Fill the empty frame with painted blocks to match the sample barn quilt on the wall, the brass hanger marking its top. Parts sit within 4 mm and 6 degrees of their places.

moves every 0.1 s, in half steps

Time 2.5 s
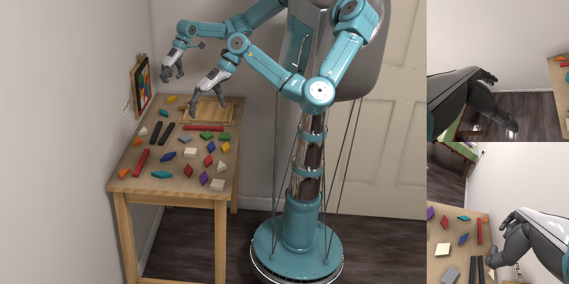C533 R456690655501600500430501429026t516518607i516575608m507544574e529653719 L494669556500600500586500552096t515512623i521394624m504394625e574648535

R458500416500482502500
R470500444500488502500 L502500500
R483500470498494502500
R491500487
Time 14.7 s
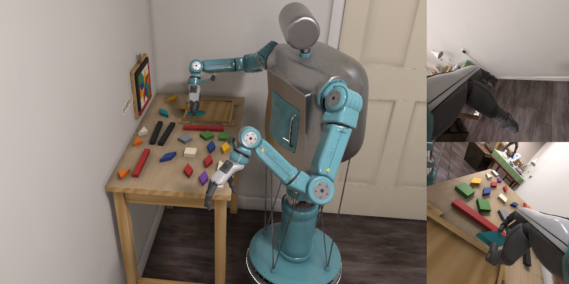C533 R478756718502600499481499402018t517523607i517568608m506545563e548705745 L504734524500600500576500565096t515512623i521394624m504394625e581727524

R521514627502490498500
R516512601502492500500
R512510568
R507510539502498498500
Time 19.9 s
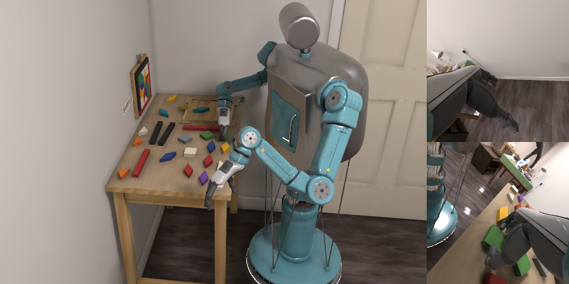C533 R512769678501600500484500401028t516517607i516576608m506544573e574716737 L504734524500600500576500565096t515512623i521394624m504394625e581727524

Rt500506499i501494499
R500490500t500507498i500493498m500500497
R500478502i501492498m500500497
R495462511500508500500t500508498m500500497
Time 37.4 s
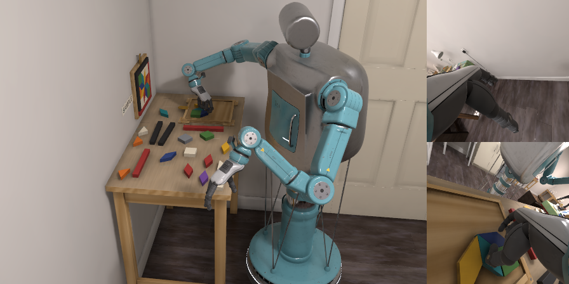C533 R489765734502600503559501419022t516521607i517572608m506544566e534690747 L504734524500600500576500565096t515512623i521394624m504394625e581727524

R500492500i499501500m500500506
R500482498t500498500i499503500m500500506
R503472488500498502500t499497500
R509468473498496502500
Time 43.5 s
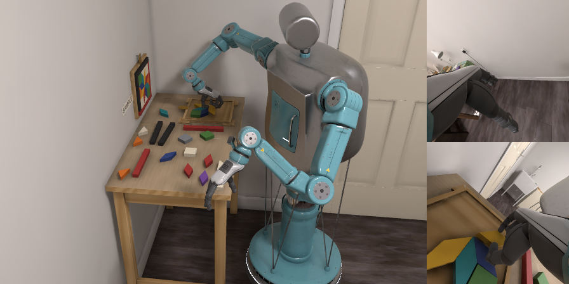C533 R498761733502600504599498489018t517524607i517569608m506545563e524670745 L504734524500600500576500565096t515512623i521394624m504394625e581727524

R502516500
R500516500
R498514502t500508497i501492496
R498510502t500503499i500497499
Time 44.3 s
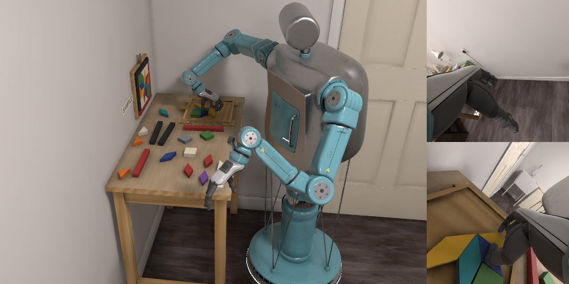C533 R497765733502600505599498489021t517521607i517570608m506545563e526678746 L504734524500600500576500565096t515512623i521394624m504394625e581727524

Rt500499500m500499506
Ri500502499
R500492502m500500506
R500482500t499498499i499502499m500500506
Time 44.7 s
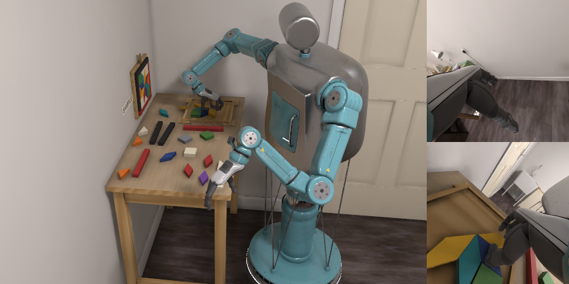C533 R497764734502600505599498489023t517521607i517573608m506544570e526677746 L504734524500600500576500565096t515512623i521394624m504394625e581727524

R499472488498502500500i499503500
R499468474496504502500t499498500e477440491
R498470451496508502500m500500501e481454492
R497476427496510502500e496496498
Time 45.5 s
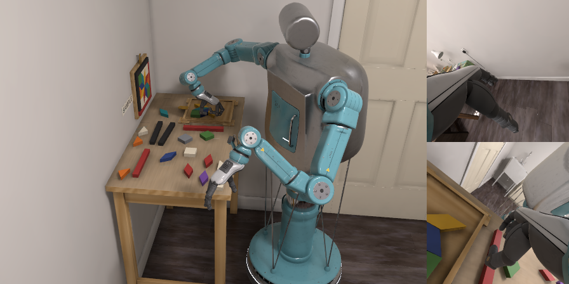C533 R496756702500600500597500474026t516518607i516576608m506544574e527688744 L504734525500600500576500565096t515512623i521394624m504394625e581727524

R492500366500518500500e470592448
R494502366500518500500e461574441
R494500368498518500500e455556436
R494500368498518500500e454552430
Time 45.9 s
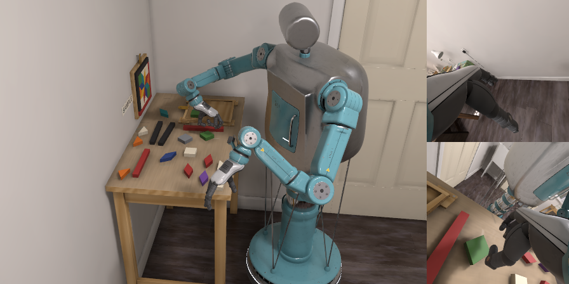C533 R494756673500600500592500462026t516518607i516576608m506544574e519705732 L504734524500600500576500565096t515512623i521394624m504394625e581727524

R494502368500518500500e459552421
R494508368498518500500
R493512370498518500500
R495520375498518500500
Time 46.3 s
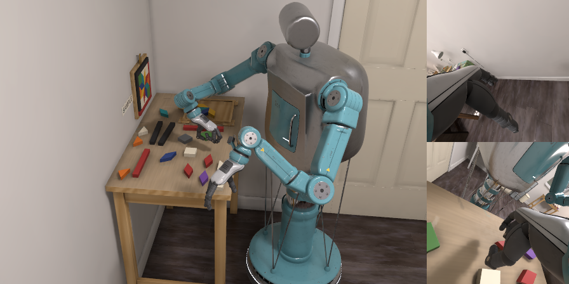C533 R493758644501600501587500450026t516518607i516576608m506544574e510716713 L504734524500600500576500565096t515512623i521394624m504394625e581727524

R495524393498514502500
R496522419500510502500
R498520449500508502500
R499520474
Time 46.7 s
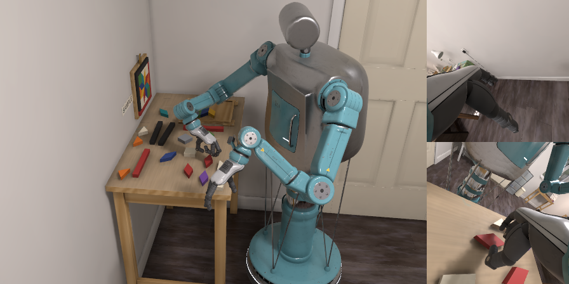C533 R493763629500600501583501444026t516518607i516576608m506544574e508722698 L504734524500600500576500565096t515512623i521394624m504394625e581727524

R499514490
R500506498
hold
hold
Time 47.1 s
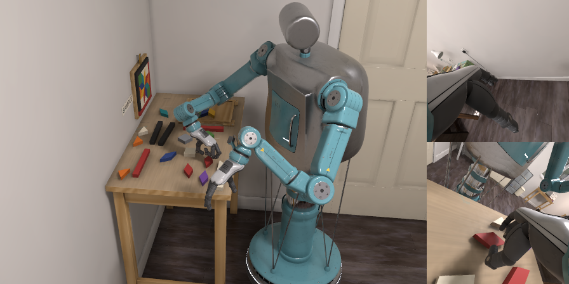C533 R493764628500600500583500444026t516518607i516576608m506544574e508722697 L504734524500600500576500565096t515512623i521394624m504394625e581727524

R502508500
R504518500t500501500
R502520500t500503499i500497499
R500516502t500502500i500498500
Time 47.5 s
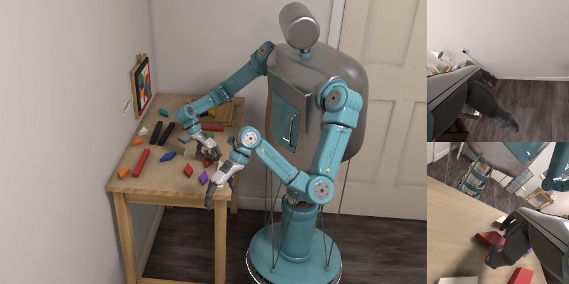C533 R493767628500600500583500444024t516520606i516574607m506544574e509723697 L504734524500600500576500565096t515512623i521394624m504394625e581727524

R500512500t501507500i501493500
R500508500t501507500
Rt500502499i500497499m500500499
Rt501504498i501495498m500500497
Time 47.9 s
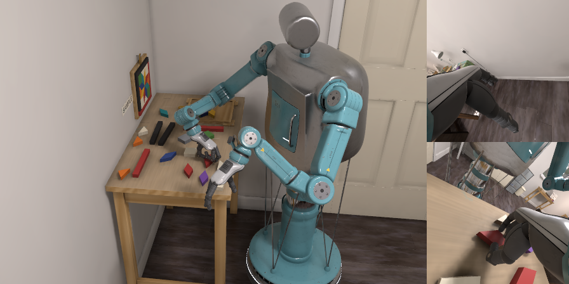C533 R493769628500600500583500444018t516524606i517570607m506544573e509723697 L504734524500600500576500565096t515512623i521394624m504394625e581727524

Rt501507497i502492496
Ri501492497m500500497
R500498500t500510497i501490497m500500497
R500490500m500500497
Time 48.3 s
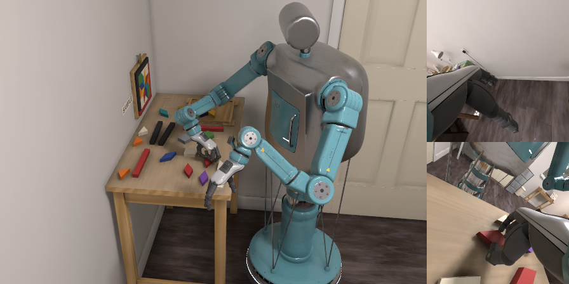C533 R493768628500600500583500444018t517524606i517569607m506544569e509723697 L504734524500600500576500565096t515512623i521394624m504394625e581727524

R500478502500502498500m500500497
R499462512500506498500m500500497
R495452528500514498500
R492456553502526498500t501511496m500500497
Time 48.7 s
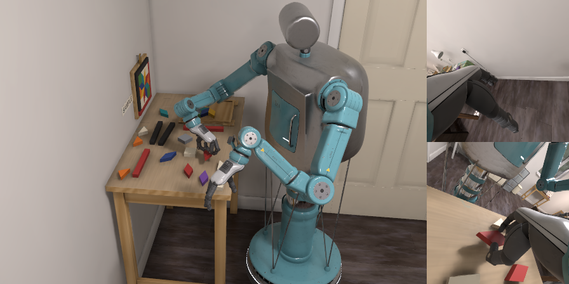C533 R492760632501600500578500437018t517524607i517569608m506544566e509721701 L504734524500600500576500565096t515512623i521394624m504394625e581727524

R486466581502538498500
R485480611500552498500
R485492629500562498500m500501498
R489498624500558498500
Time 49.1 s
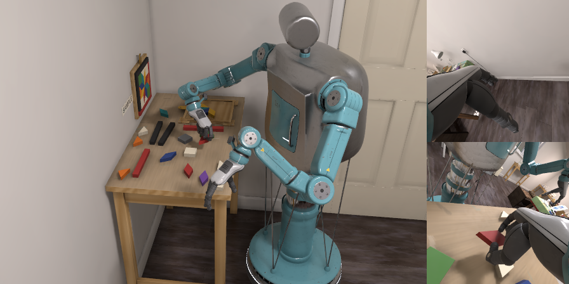C533 R489756657502600501547500412018t517524607i517569608m506545563e518713725 L504734525500600500576500565096t515512623i521394624m504394625e581727524

R493500606500550498500e560418602
R497502594502546498500
R499500578502538500500
R502500565500532500500e549450542
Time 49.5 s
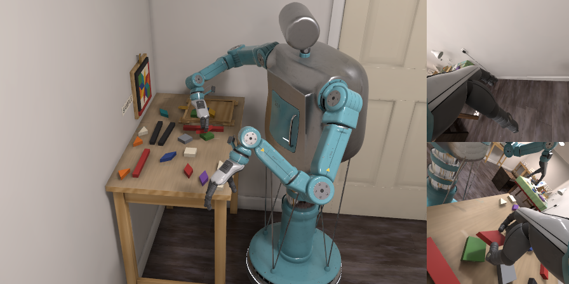C533 R488756675502600500518500402018t517524607i517569608m506545563e530695744 L504734524500600500576500565096t515512623i521394624m504394625e581727524

R505502559500528500500e563498526
R507502561500528500500e573524515
R509502580502538498500e595532511
R517502609502554498500e624536505
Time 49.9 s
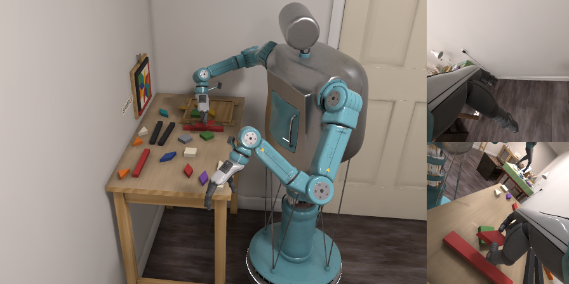C533 R490756691503600499491499400018t517524607i517569608m506545563e546698748 L504734524500600500576500565096t515512623i521394624m504394625e581727524

R529502632502564498500e642532495
R538504641502568498500e639522484
R542508640502568500500e624518472
R546512634502568500500e610528459
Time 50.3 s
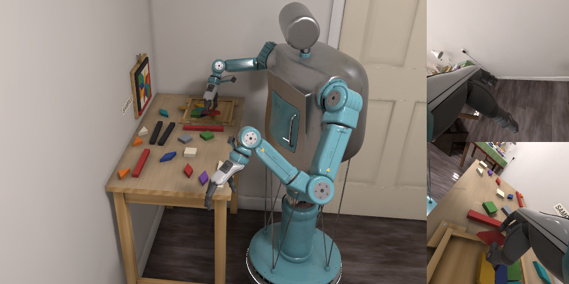C533 R497757720502600498444499417018t517524607i517569608m506545563e575703745 L504734524500600500576500565096t515512623i521394624m504394625e581727524

R545514616502558498500e581526459
R536514587502546498500e554512472
R523514557502530498500
R514514532500518498500
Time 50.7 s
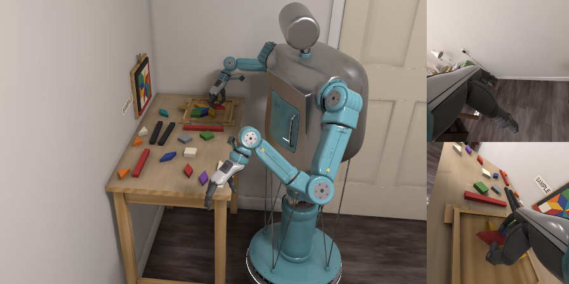C533 R504759737502600498422500437018t517524607i517569608m506545563e588706738 L504734524500600500576500565096t515512623i521394624m504394625e581727524

R506510515
R503504504500502500500
hold
hold
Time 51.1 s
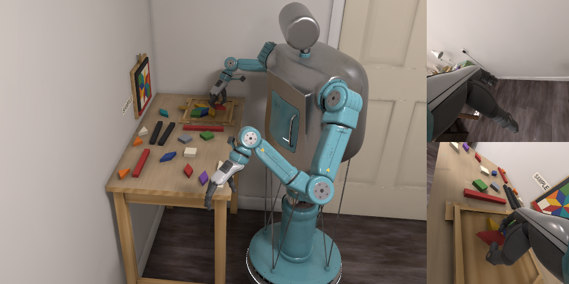C533 R505760739502600498421500439018t517524607i517569608m506545563e589707738 L504734524500600500576500565096t515512623i521394624m504394625e581727524

hold
R498504500502500502500
R498510500
R498514498
R500516500
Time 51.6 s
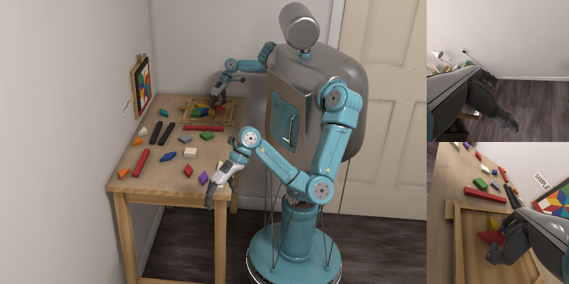C533 R505762738501600499421500439018t517524607i517569608m506545563e589707737 L504734524500600500576500565096t515512623i521394624m504394625e581727524

R500516500
R498514500t500508498i502492497
R498510500t500503499i501497499
R498506502t500499500i500501500
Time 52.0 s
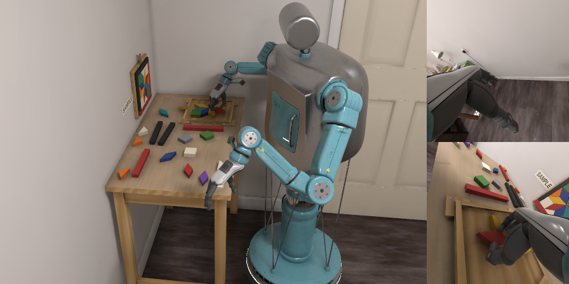C533 R504765738501600498421500439018t517524607i518569608m506545563e588709737 L504734524500600500576500565096t515512623i521394624m504394625e581727524

Rt500498500i499502500
Rt500497500i499503500
Rt500498500m500499503
Rm500499504
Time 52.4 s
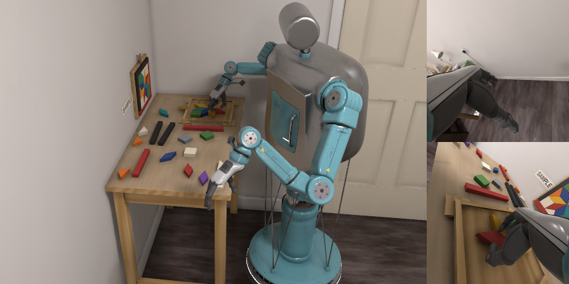C533 R504765739501600498421500439022t517522607i517572608m506545563e588709737 L504734524500600500576500565096t515512623i521394624m504394625e581727524

R500498500m500499505
R500492500m500500506
R500482498t500497500i500503500m500500506
R500472486502496500500t498492502i499508502m500500505
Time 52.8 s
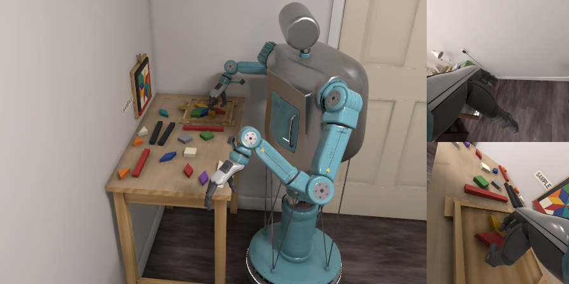C533 R504763739501600499421500439022t517521607i517573608m506544571e589708737 L504734524500600500576500565096t515512623i521394624m504394625e581727524

R500468470502492500500t498491504i499508504m500500503
R501470442502486500500m500500502e505508493
R500476415500480502500e502522484
R498486385500474502500e493522489
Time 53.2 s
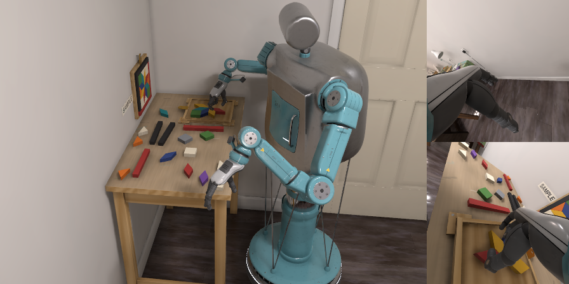C533 R504757727500600500427500431035t515512610i515581612m506544574e590709736 L504734524500600500576500565096t515512623i521394624m504394625e581727524

R498494361500470500500
R498498351500470500500
R498500349500470500500
R498500349498472500500
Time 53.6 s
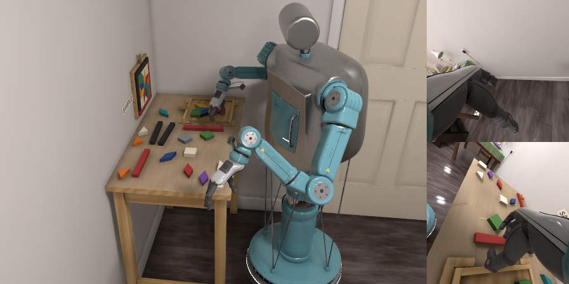C533 R504757696500600501444501417035t515512611i515581612m506544574e583713736 L504734524500600500576500565096t515512623i521394624m504394625e581727524

R498500349498474500500
R498500349498476500500
R498500351498478500500
R498500351498480500500e386560444
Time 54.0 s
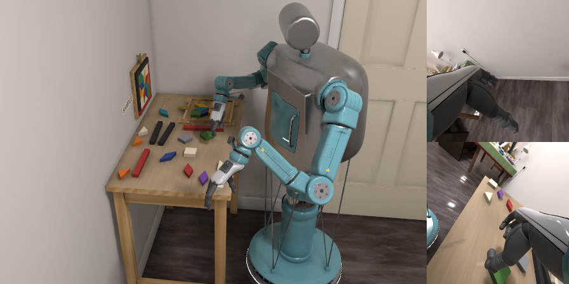C533 R504757663500600501460501408035t515512611i515581612m506544574e561721734 L504734524500600500576500565096t515512623i521394624m504394625e581727524

R498500349498482500500e396572411
R498502349498486500500e411574385
R498502349498488500500e425566368
R498502347498490500500e438550360
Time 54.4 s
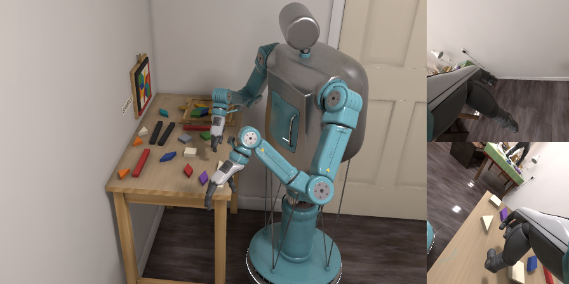C533 R503757631500600501470501405035t515512611i515581612m506544574e541736711 L504734524500600500576500565096t515512623i521394624m504394625e581727524

R498506347498492500500e450534359
R498512351498494500500e466520365
R499518359500494500500e474508378
R500520385e468494414
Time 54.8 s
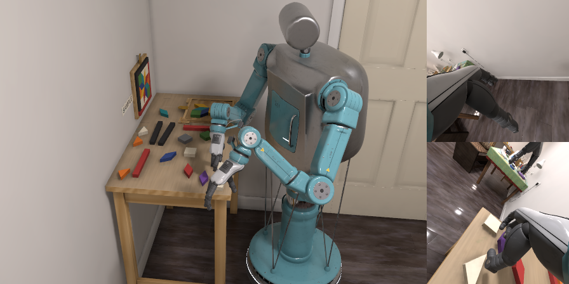C533 R503759600500600501475501403035t515512611i515581612m506544574e532741682 L504734524500600500576500565096t515512623i521394624m504394625e581727524

R500520417498498502500e461486453
R498520451e470486480
R499518476498498500500e483492494
R499512490e494496499
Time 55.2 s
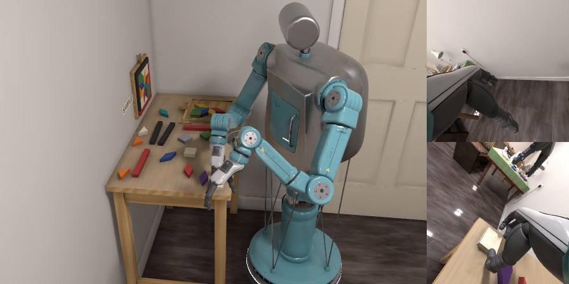C533 R503763587500600501477501403035t515512611i515581612m506544574e526738675 L504734524500600500576500565096t515512623i521394624m504394625e581727524

hold
hold
hold
hold
R498506500500502500500
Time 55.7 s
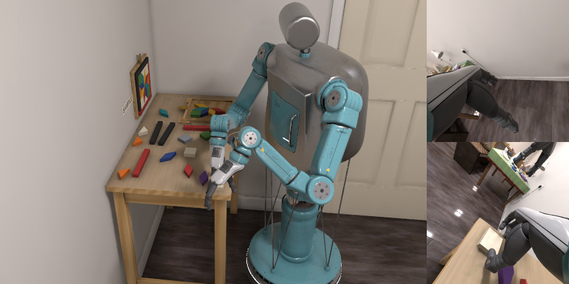C533 R503763587500600500477500403035t515512611i515581612m506544574e526738675 L504734524500600500576500565096t515512623i521394624m504394625e581727524

R498514502t500502499i500499499
R498520502t500504500i500497500
R498524500t500503497i500498497
R500518500t501504496i501496496
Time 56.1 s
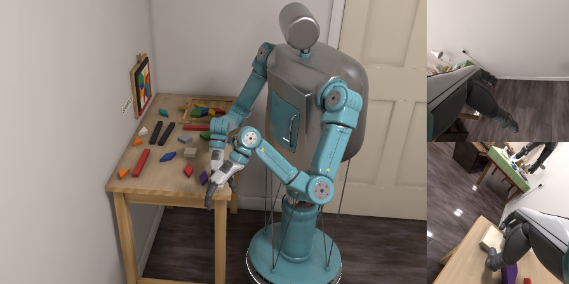C533 R502767587500600500476500403031t515515610i516579611m506544574e527739676 L504734524500600500576500565096t515512623i521394624m504394625e581727524

R500510500
Rt501504498i501497498
Ri500498500
Rt500504499i500496499m500500499
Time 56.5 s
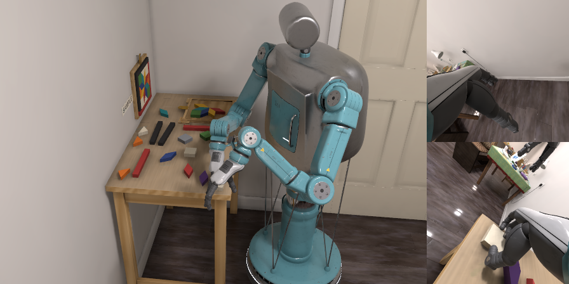C533 R502769587500600500476500403027t516518607i516577608m506544574e527739676 L504734524500600500576500565096t515512623i521394624m504394625e581727524

Rt500507499i501492498m500500497
R500500500t500510498i501488497
R500490500m500500497
R500478502t500511497i502488496m500500497
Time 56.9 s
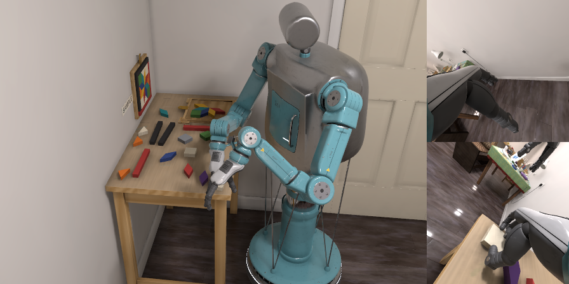C533 R502768587500600500476500403027t516518607i516576608m506544571e527739676 L504734524500600500576500565096t515512623i521394624m504394625e581727524

R499462512498500498500m500500497
R495454528m500500497
R490456553500500498500
R485464579500498498500m500500497
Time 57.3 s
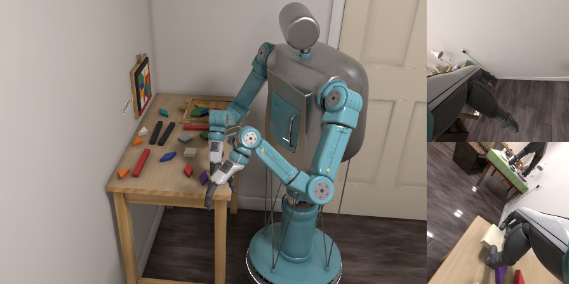C533 R501759593501600500476500403027t516518607i516576608m506544567e525737681 L504734524500600500576500565096t515512623i521394624m504394625e581727524

R481480607500498496500
R481492629500496496500m500500497
R481498639
R483500641500496498500e529458632
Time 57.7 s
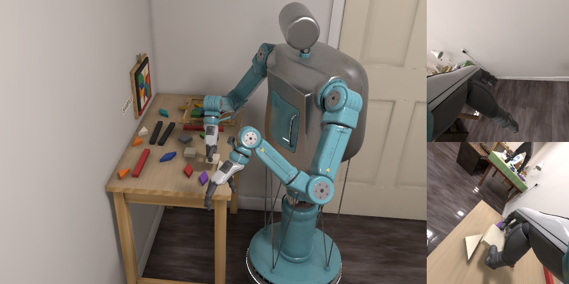C533 R497756619502600499478500402027t516518607i516576608m506544564e526733705 L504734524500600500576500565096t515512623i521394624m504394625e581727524

R485502639m500501498e537444631
R491502640500498500500e545428626
R497502641502496500500e554416619
R502500639e560408604
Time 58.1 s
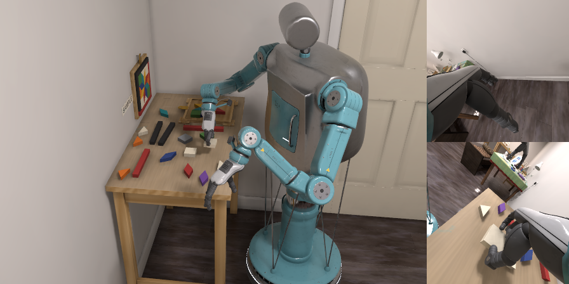C533 R495756649503600499481500402028t516518607i516576608m506545562e536718732 L504734524500600500576500565096t515512623i521394624m504394625e581727524

R504500633502496500500e568414585
R508500632e582440556
R514502635500498498500e595470531
R520502637502498498500
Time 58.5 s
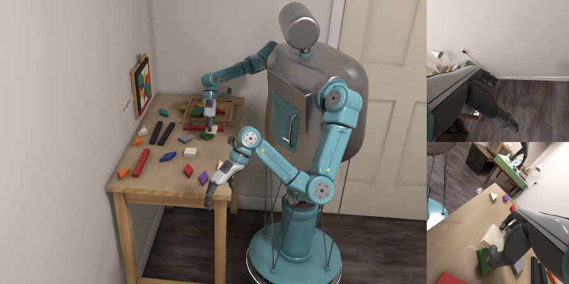C533 R497756678502600499483499401028t516518607i516576608m506545562e554705745 L504734524500600500576500565096t515512623i521394624m504394625e581727524

R526504640502496498500
R530506640
R532510637502498498500
R533514631502498498500
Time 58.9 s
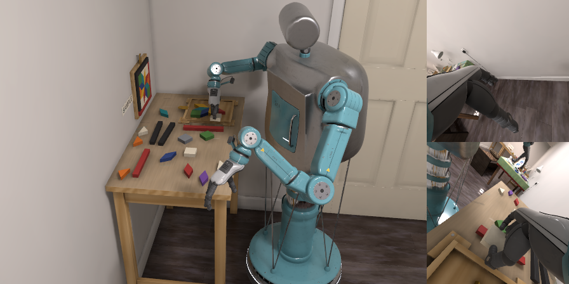C533 R503756707502600499485499401028t516518607i516576608m506545562e571703746 L504734524500600500576500565096t515512623i521394624m504394625e581727524

R529514608502498498500
R525514579
R516514548
R509514527
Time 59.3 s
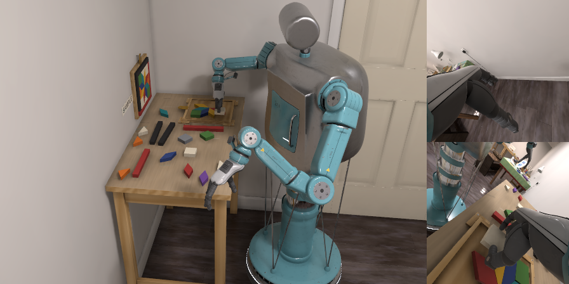C533 R507759725502600499486500401028t516518607i516576608m506545562e575702745 L504734524500600500576500565096t515512623i521394624m504394625e581727524

R505508513
hold
hold
hold
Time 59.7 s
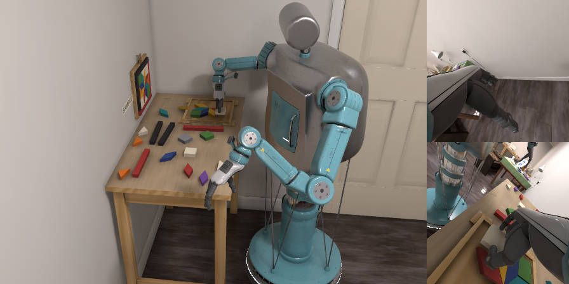C533 R508760727503600500486500401028t516518607i516576608m506545562e576702745 L504734524500600500576500565096t515512623i521394624m504394625e581727524

R500506498500498500500
R498512498502496500500
R498516500
R500516500500498500500
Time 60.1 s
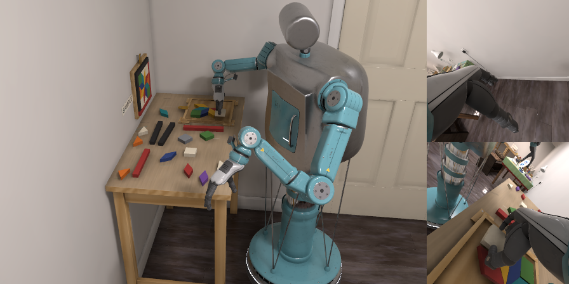C533 R508762727503600501488501401028t516518607i516576608m506545562e575702745 L504734524500600500576500565096t515512623i521394624m504394625e581727524

R500516502
R500512504
R498508504
R498506502t499508497i501491497
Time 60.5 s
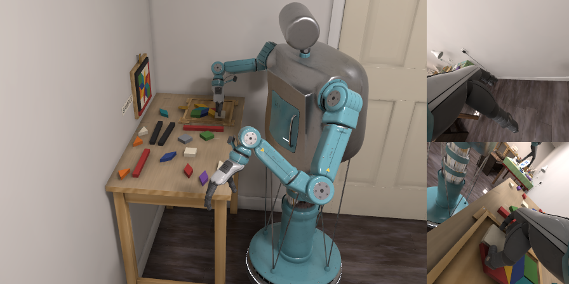C533 R508765727503600500489501401028t516518607i516576608m506545562e574703745 L504734524500600500576500565096t515512623i521394624m504394625e581727524

R500504502t500503499i501497499
R500504500t500499500i500501500
R500502500t500498500i500501500
Rt499498501i499502500
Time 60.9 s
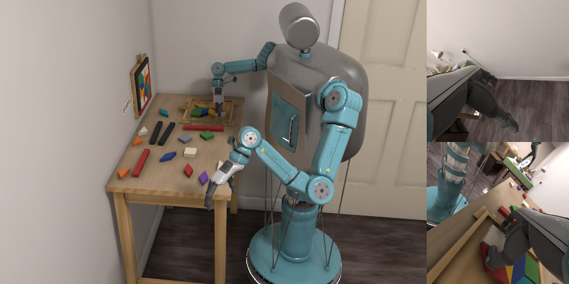C533 R507765727503600500489501401029t516517607i516577608m506545562e574704745 L504734524500600500576500565096t515512623i521394624m504394625e581727524

Rt500498501
Rt499499501
R500500500i500501500
R500492500t499499501
R500484498t500501499i500497500m500499512
